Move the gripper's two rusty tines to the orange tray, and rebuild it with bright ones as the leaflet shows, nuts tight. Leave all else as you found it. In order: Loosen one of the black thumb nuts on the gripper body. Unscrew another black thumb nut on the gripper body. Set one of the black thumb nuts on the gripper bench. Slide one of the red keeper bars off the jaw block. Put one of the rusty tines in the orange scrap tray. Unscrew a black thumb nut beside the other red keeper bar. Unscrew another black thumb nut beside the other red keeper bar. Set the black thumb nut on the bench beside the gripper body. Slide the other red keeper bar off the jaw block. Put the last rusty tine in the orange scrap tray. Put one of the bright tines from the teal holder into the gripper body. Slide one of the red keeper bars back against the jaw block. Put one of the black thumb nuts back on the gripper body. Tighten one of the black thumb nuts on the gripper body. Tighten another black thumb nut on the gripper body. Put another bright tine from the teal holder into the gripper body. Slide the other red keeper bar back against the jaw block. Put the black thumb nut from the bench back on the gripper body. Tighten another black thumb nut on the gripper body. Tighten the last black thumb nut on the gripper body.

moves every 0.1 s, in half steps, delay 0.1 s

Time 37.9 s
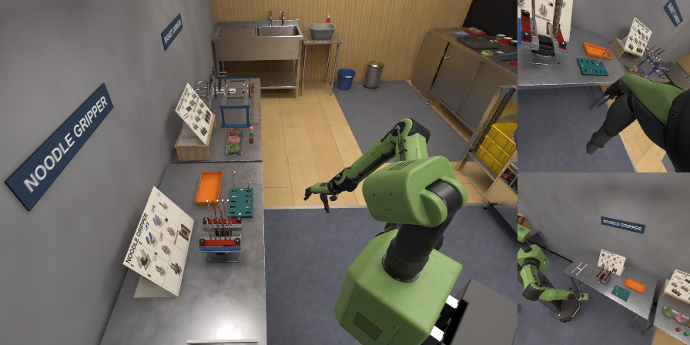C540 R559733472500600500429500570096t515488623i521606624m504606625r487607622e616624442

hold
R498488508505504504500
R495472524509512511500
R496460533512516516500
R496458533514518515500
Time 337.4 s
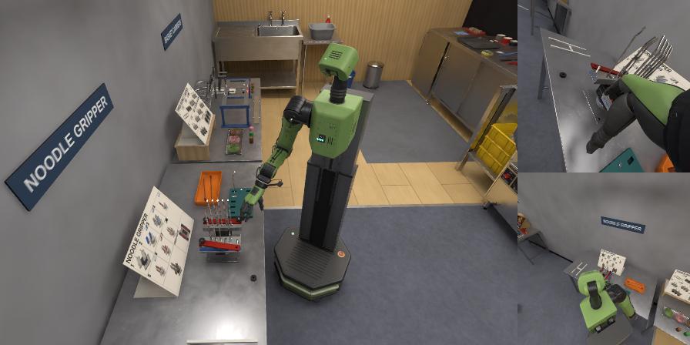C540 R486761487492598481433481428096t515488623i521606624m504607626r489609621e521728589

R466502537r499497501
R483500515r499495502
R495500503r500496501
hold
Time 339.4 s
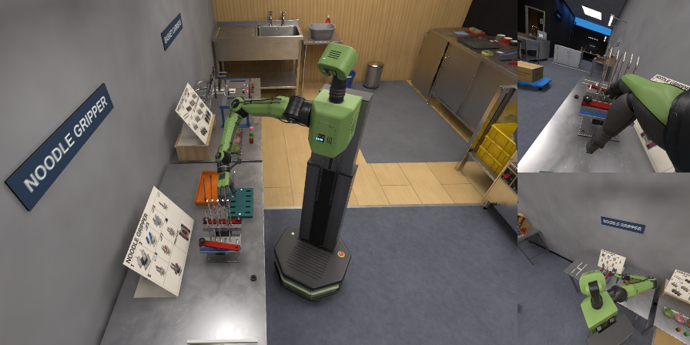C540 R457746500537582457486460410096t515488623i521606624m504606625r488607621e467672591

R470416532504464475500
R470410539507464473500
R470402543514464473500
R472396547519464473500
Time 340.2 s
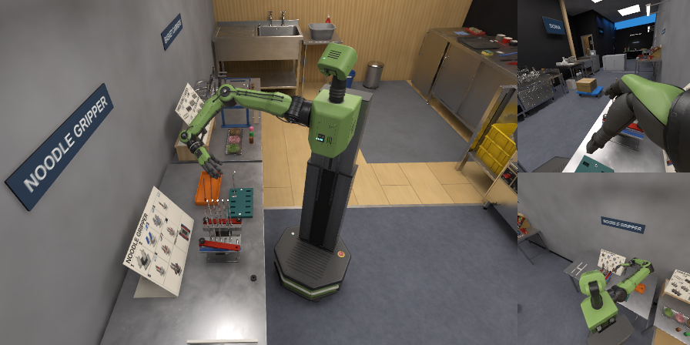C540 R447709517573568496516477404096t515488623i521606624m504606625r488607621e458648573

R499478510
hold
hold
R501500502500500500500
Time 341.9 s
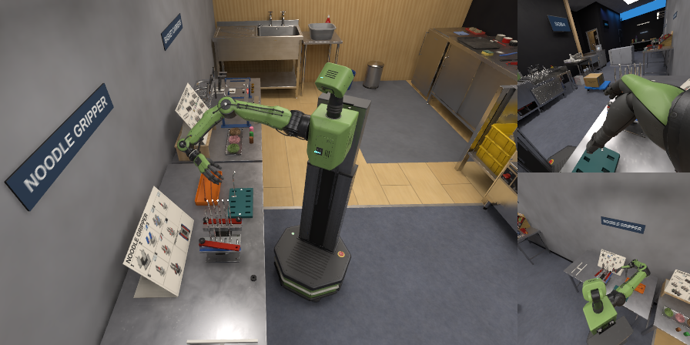C540 R447730518575567500517480404096t515488623i521606624m504606625r488607621e457669572

R499548498e500546500
R499550498e500548500
R500550500e500548500
R500550500e500548500
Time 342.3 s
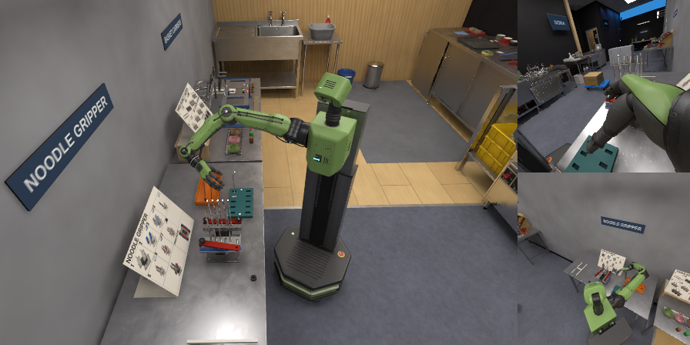C540 R447739518574567500517480404096t515488623i521606624m504606625r488607621e457679572

R499548498e500546500
R499546498e500546500
R499546498e500546500
R499548498e500546500
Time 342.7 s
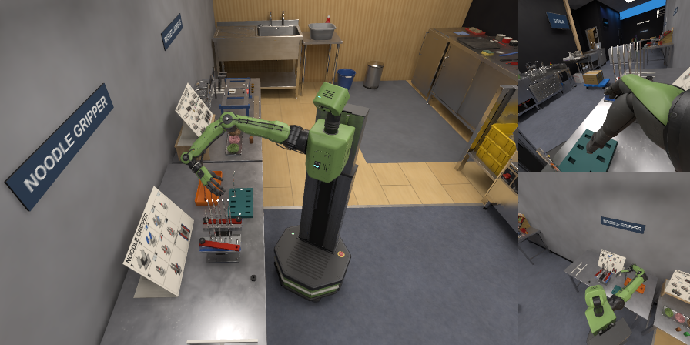C540 R447748518575567500517480404096t515488623i521606624m504606625r488607621e457689572

R500548500e500546500
R500548500e500546500
R500548500e500546500
R499548498e500546500
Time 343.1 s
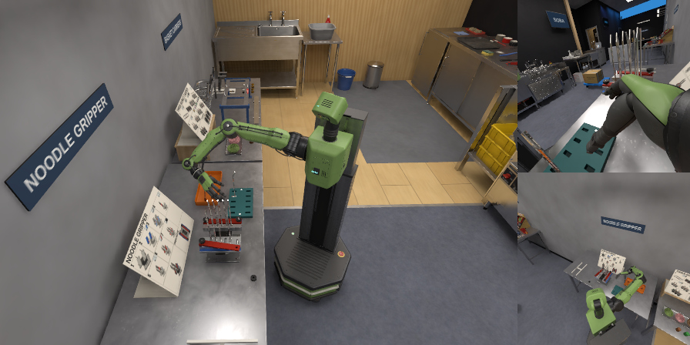C540 R447760518575567500517480404096t515488623i521606624m504606625r488607621e457699572

R499542498e500546500
R499534498e500542500
R500524500e500530500
R500514500e500516500
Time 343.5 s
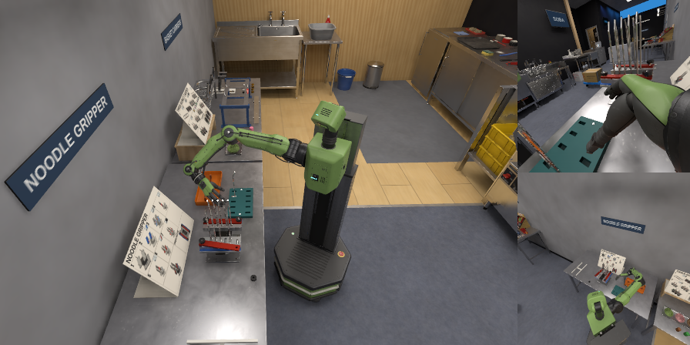C540 R446767518575566500518480404096t515488623i521606624m504606625r488607621e457707572

hold
hold
hold
hold
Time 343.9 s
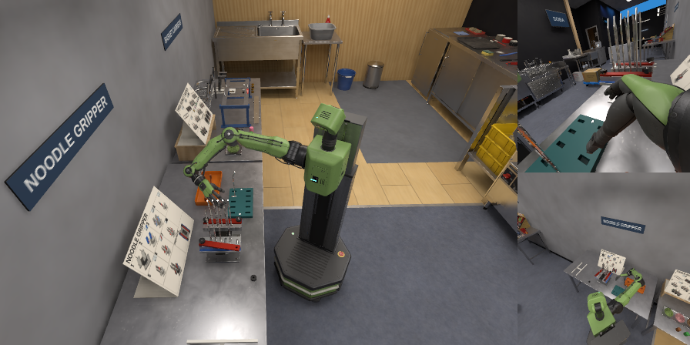C540 R446767518575566500518480404096t515488623i521606624m504606625r488607621e457708571

hold
Ri499500500m500495500r500499500
Ri497500500m500471496r500482501
Ri495500500m501447477r500453490
Ri495500500m502448460r502437461
Rm503469455r503455446
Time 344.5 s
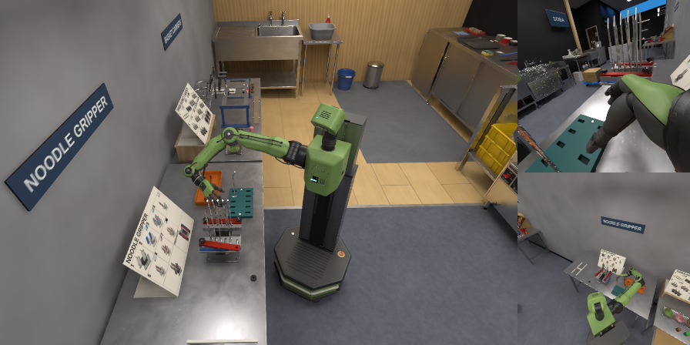C540 R446768518575566500518480404081t515488623i517605624m504563612r487572618e457708571

hold
hold
Rm500499497r500500495
Rr500500498
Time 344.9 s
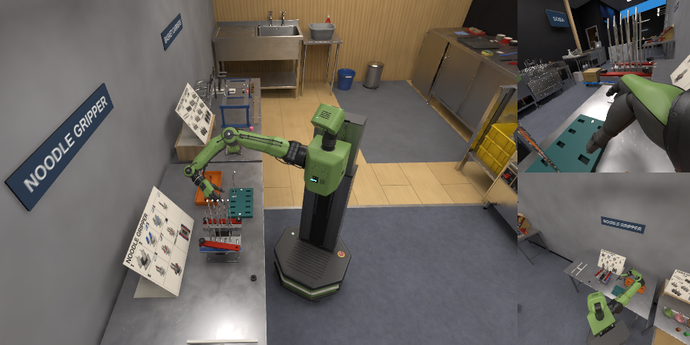C540 R446768518575566500518480404072t515488623i515606624m506544575r490540567e457708572

R502502511504498495500t500505501i500488502
R507510543514498485500t500511501i500482498
R511518573523496472500t500513501i500484496
R513520592529496467500t500511498i500487487
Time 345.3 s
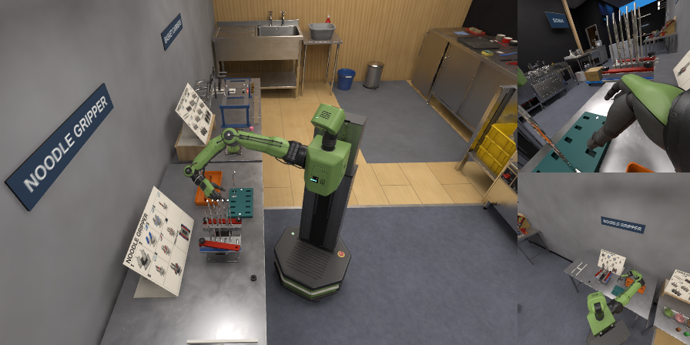C540 R448769526581558506517486402053t515498624i515588622m506543574r490540566e457710572

R514516590530498468500t500511492i501488485
R510510568523498477500t500513485i501489489
R507504543514498485500t500511485i501490495
R505500520508498493500t501511489i501491499
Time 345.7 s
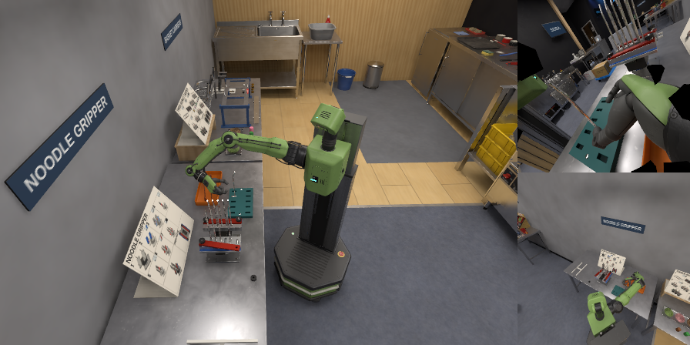C540 R450771541590540515517499401027t516515609i517572608m506543574r490540566e457714572

Rt501511495i501488499
Rt501510499i501490500
Rt501509500i501495500
Rt501507500i500497500
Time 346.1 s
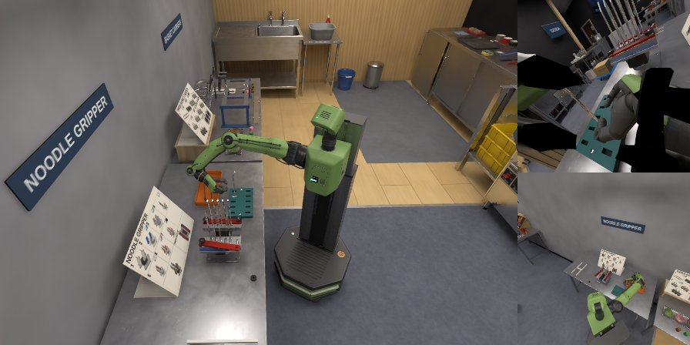C540 R450771542590540516517500401012t517526607i518562608m506543574r490540566e457714572

R500500500t501507500i500498500
Rt500502499i501494498m500500499r500500499
Rt500495500i500499500m500501500
Rt500502500
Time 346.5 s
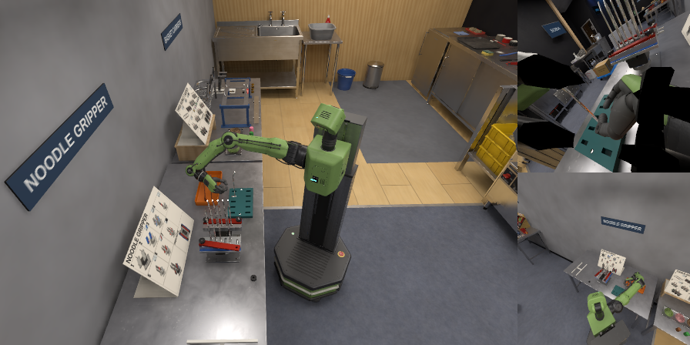C540 R450771542590540516517500402007t517529606i518559607m506544574r490540566e457714572

R507502500501500497500t501511495i501491495m500500499r500500499
R522506501503502489500t500501500i500501500m500500501r500500501
R533510504504502484500t500501499i500499499m500499500r500500501
R536510506503500482500t500497502i499506503m500500501
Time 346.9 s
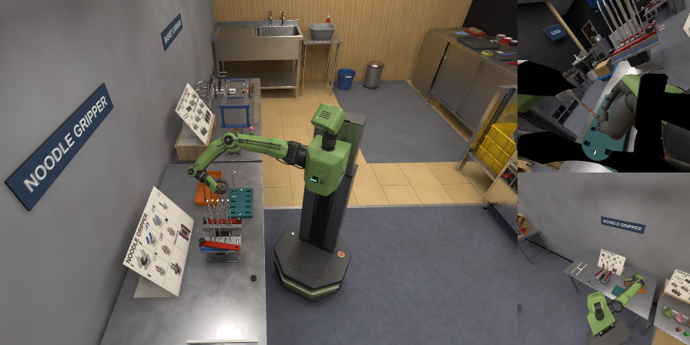C540 R455772542593532516517500401002t518534605i519557606m506543574r490540566e458715574

R534508506502500485500t500500501
R530508503502500487500
R523506503501500490500
hold
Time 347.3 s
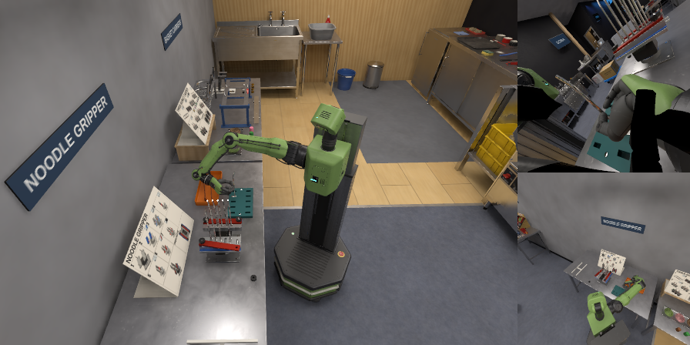C540 R460773543596524516517500401003t518534606i518560608m506544574r490540566e458717576

hold
R500500500
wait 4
R501500502
hold
hold
hold
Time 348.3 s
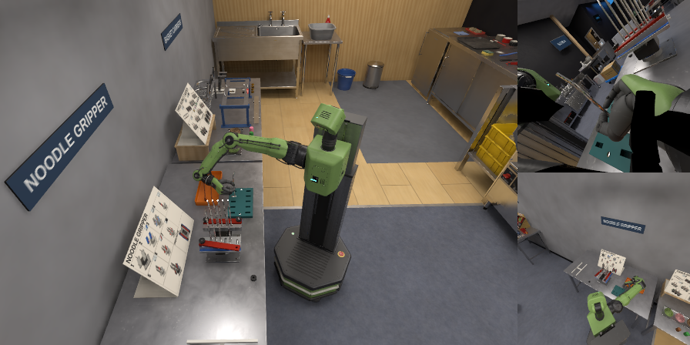C540 R460773543596524516517500401003t518534606i518560608m506544574r490540566e459717576

Rt500505500i501495500
hold
Ri500495500
Ri500495500
Rt500498499i500498499r500500499
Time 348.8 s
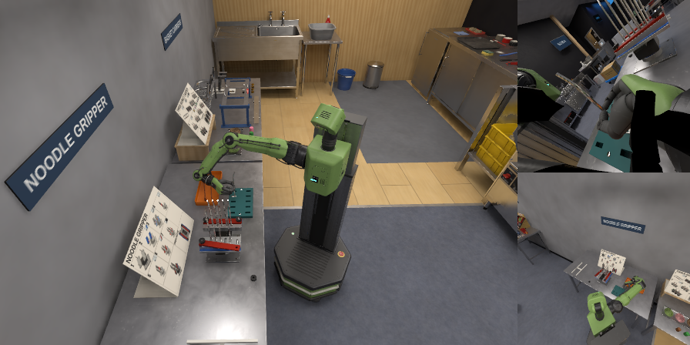C540 R460773543596524516517500401000t518537607i519555609m506543574r490540566e459717576

Rt500501498i501497497m500500497r500500497
Ri501497497
Rt501505498i501496498m500500497r500500497
Ri500497499m500500497r500500497
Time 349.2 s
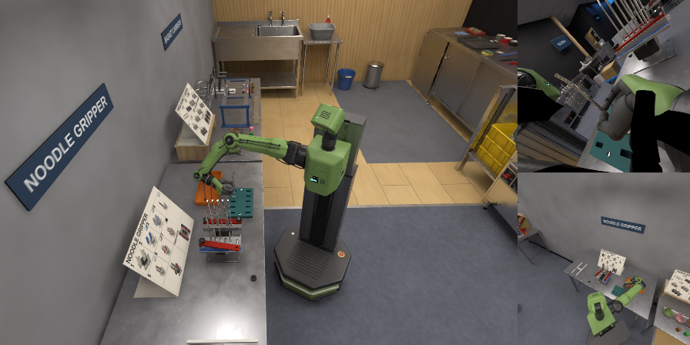C540 R460773543596524516517500401000t518537606i519554607m506544571r490540563e459717576

R502496499m500500497r500500497
R502484499i500497499m500500497r500500497e500486500
R500468500m500500497r500500497e500470500
R501458502i501496498m500500497e500460500
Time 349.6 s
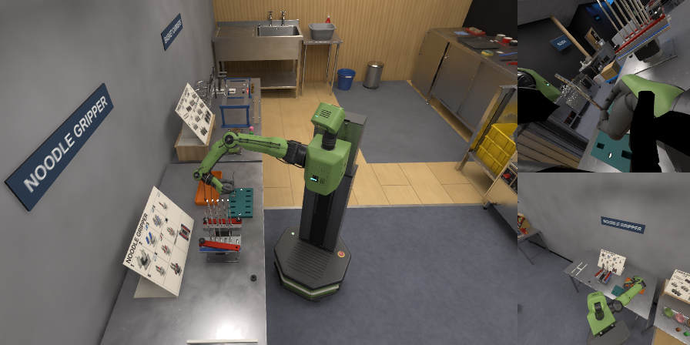C540 R460769543596524516517500401000t518538606i519554608m507544567r490540559e459714576

R503458501m500500497r500501498e500460500
R502472499e500472500
R502488499m500501498r500501499
R500498500
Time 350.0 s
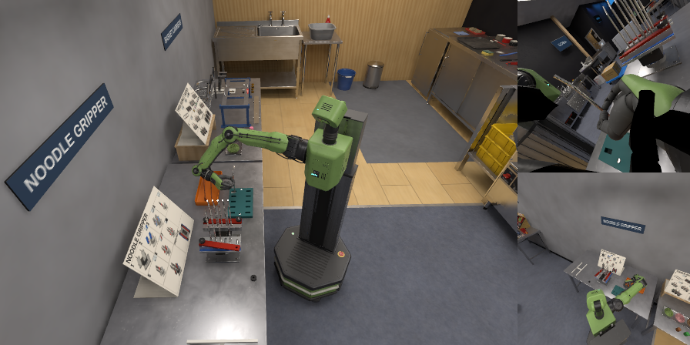C540 R461764543596524516517500401000t518538606i519554608m507544564r490541557e459708576

Rr499501499
hold
hold
R492492491501504502500
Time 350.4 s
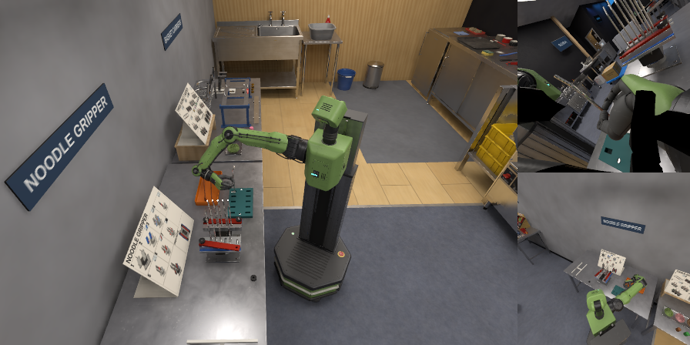C540 R460764543596524516517500401000t518538606i519554608m507545564r489542556e459708576

R483486480503506505500
R473480467504510507500
R468472458505514509500
R461464446503520510500
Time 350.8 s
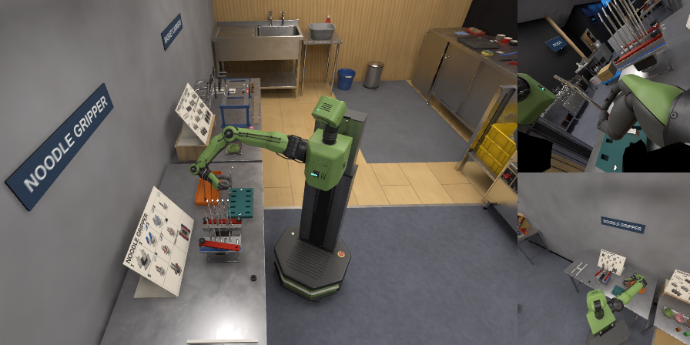C540 R455760536596528510509503400000t518538606i519554608m507545564r489542556e459707577

R456458438503524510500
R449450426502530511500
R446442416501536509500
R443438408497542507500
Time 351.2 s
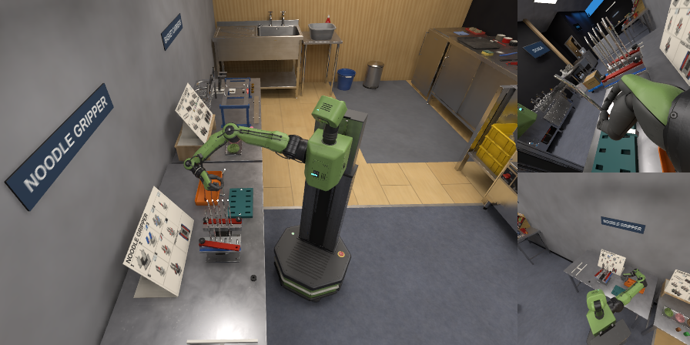C540 R444749520593535489487504401000t518538606i519554608m507545564r489542556e459705578

R444436405493546504500
R444436405490548503500
R445436407488548500500
R448436412486548499500
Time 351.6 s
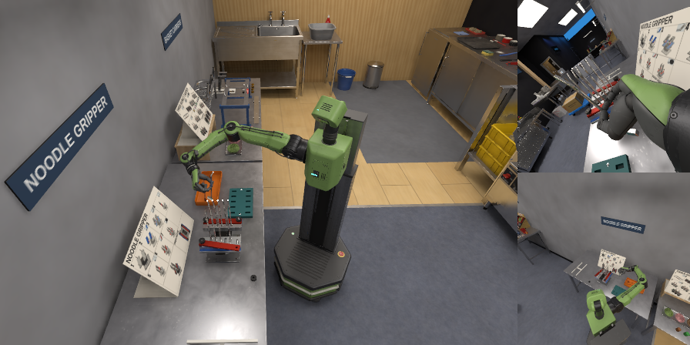C540 R434738502586535462460499408000t518538606i519554608m507545564r489542556e460705580

R450436416485546498500
R450438420482546497500
R452438426482546497500
R451438434482546497500
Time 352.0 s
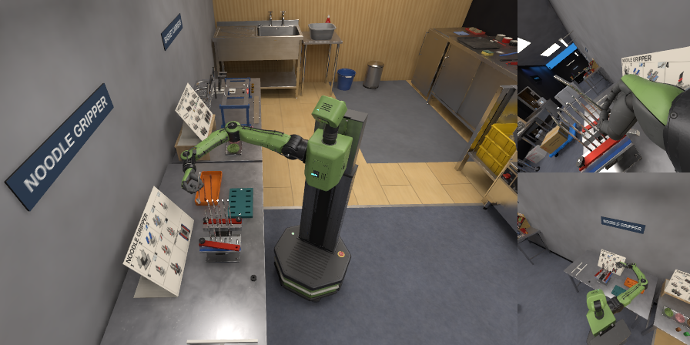C540 R423725485570528434434490426000t518538606i519554608m507545564r489542556e461706581

R452436442480546498500
R453438451480546498500
R453438460481546500500
R454440469484546500500
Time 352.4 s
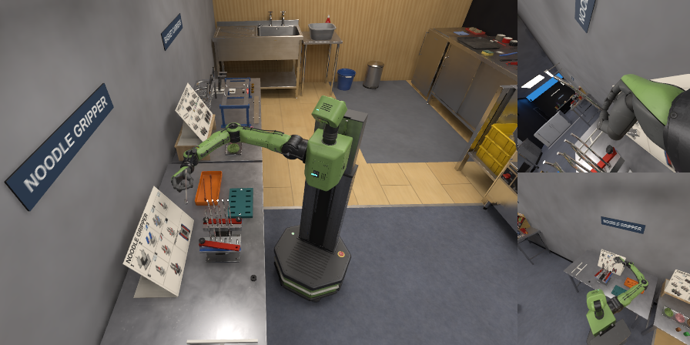C540 R412711475546517413414483452000t518538606i519553608m507545564r489542556e461709582

R456442477484546500500
R456444489484546500500
R455444499484546500500
R457446509487548501500
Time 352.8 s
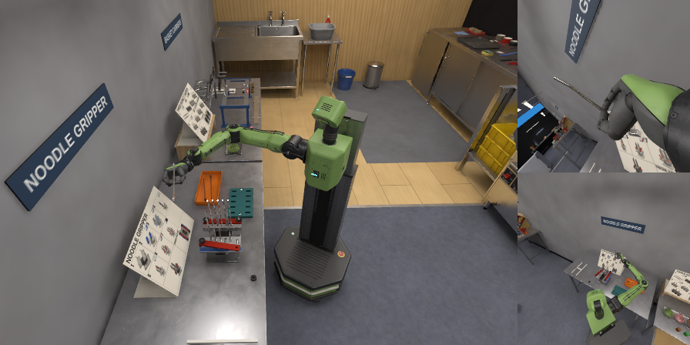C540 R400698472511505401403479488000t518538606i519553608m507545564r489542556e461710581

R459450517487546501500
R461452528489546502500
R460454538489546502500
R460456547491548501500
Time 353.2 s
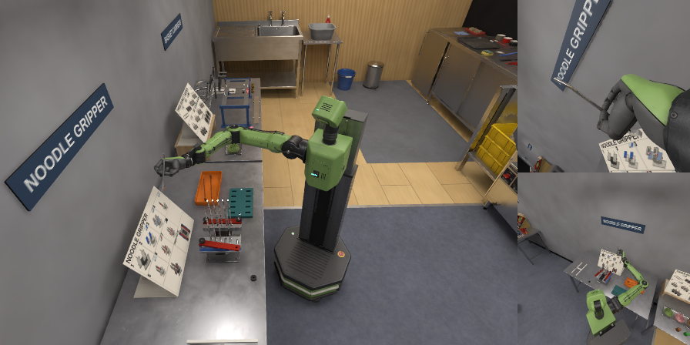C540 R392689477483499401404478517000t518538606i519553608m507545564r489542556e461710581

R464460554491548501500
R466460560494548501500
R471466561496544500500
R483478542497528499500
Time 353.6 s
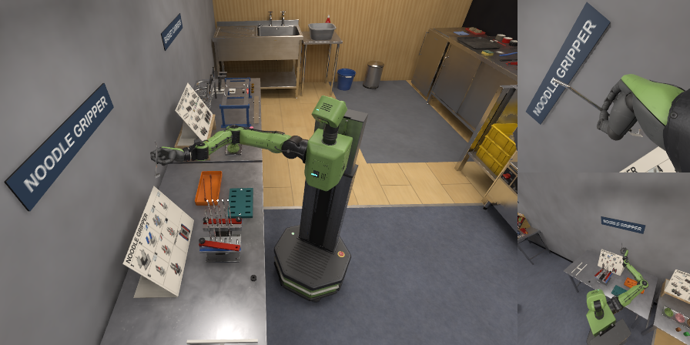C540 R383680491449494414416479551000t518538606i519553608m507545564r489542556e460710581

R494490517
R499498503
hold
R499498505500504500500
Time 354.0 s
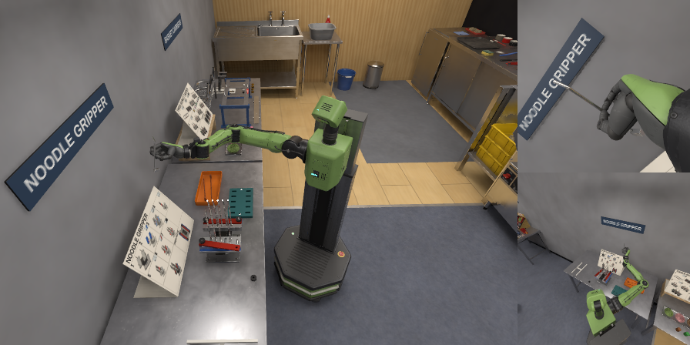C540 R382680492448494415417480552000t518538606i519553608m507545564r489542556e461709581

R491486531499520498500e503480505
R483474561497536499500
R481468581497544499500e502486503
R483470589496546498500e500504500
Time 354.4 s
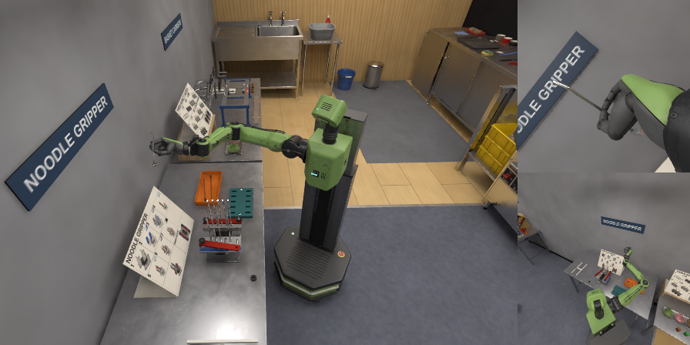C540 R378675505428493431433481571000t518538606i519553608m507545564r489542556e461705582

R483474594497548495500
R486472599497548495500
R493472602499548494500
R498470606499548494500
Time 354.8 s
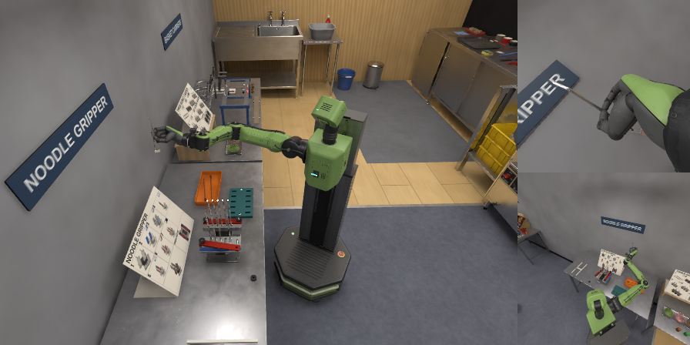C540 R375669526409496458459485590000t518538606i519553608m507545564r489542556e461705582

R501474607498548492500
R504474609498548492500
R510474610498548492500
R514470613496548493500
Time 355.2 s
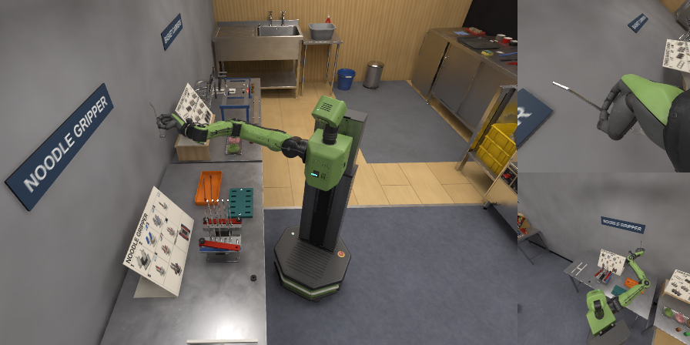C540 R376665547401500486486488598000t518538606i519553608m507545564r489542556e462700584

R519470614495548491500
R523470617494546490500
R528470618494546490500
R532468621494546490500
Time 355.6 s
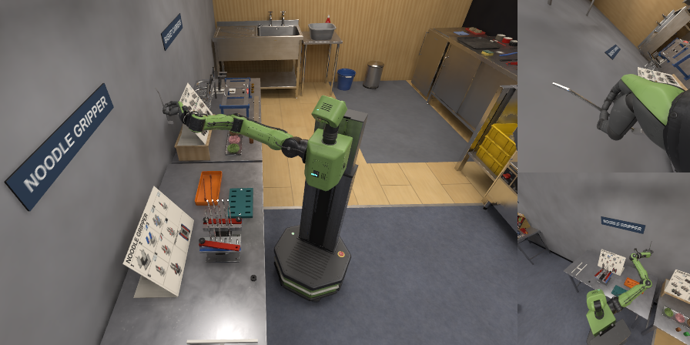C540 R381658575403507522521492597000t518538606i519553608m507545564r489542556e464694586

R536466620492546491500
R540464618491544493500
R542460614491542493500
R546460612491540493500
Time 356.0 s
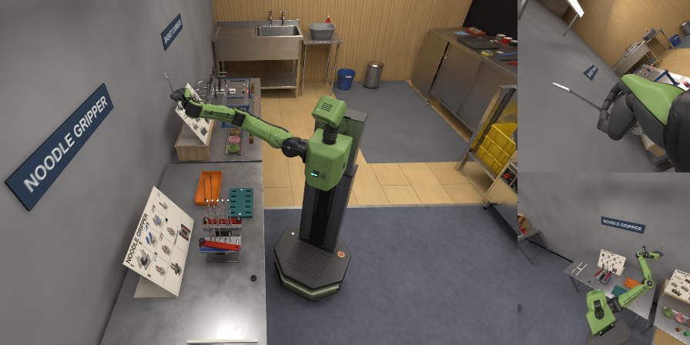C540 R388652597412514546546495589000t518538606i519553608m507545564r489542556e468687589

R550456612492536495500
R553456608493534497500
R551456602495530499500
R549456590496528500500
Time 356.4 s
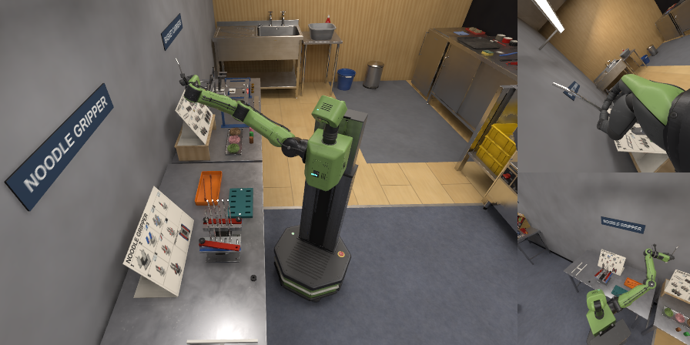C540 R401643622428519566567498574000t518538606i519553608m507545564r489542556e472679592

R545460576498522501500
R539464563498518501500
R532468551499514503500t500503499i501495497r500501500
R526474540499510503500
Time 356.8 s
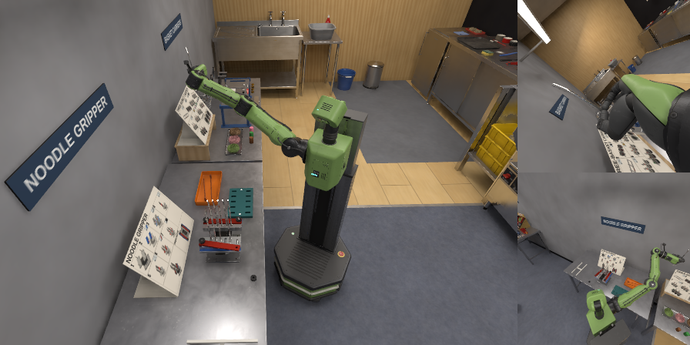C540 R408636634435519574575500566000t518538606i519553608m507545564r489542556e476673593

R519480528501506502500
R512488516500504500500
R507494508
R503498501500502500500
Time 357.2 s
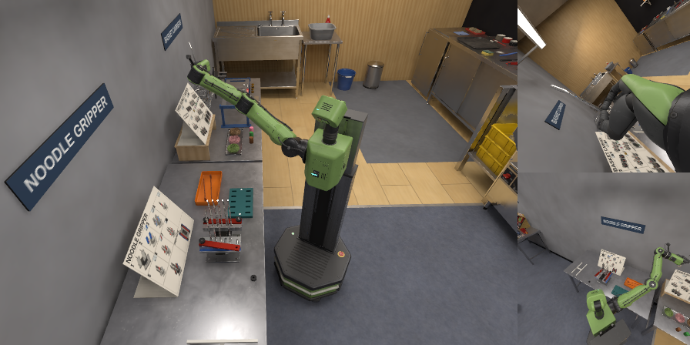C540 R411634639438519576577500563000t518538606i520553608m507545564r489543556e477671593

hold
hold
B500500501
B503500507
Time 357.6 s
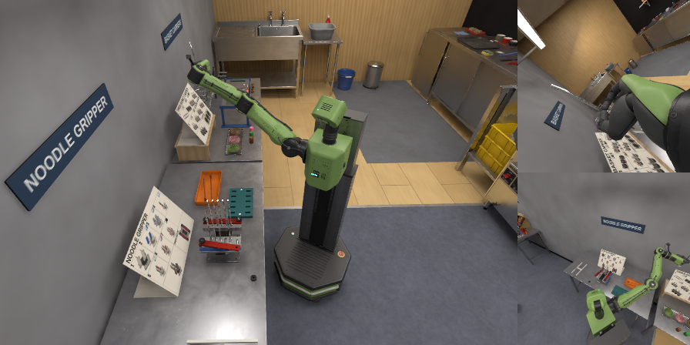C540 R411634638438519576578500563000t518538606i520553608m507545564r489543556e477671593

B509500518
B515500533
R496498489 B521501548
B527502561
